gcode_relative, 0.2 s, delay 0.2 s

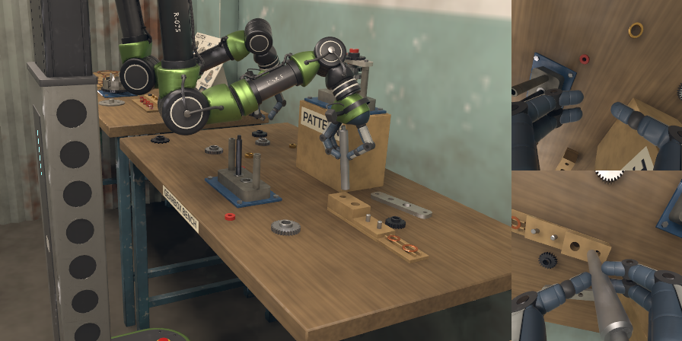R 446 -347 136, -1 2 -100, -43 90 2, 10, tips 0 -13 128, 12 14 131, -12 14 131. L 424 13 146, -14 -5 -99, 93 34 -15, 31, tips 0 25 129, 12 -23 130, -12 -24 130. Base. Camera -309 -1370 529, 43 84 -32, 89 -45 3

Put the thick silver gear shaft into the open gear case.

T1 G91 G1 X-10.8 Y22.2 Z1.6 A0.2 B0.3 C7.1 S0.0
T2 G91 G1 X34.4 Y29.3 Z-11.6 A0.1 B-1.2 C-0.9 S31.3
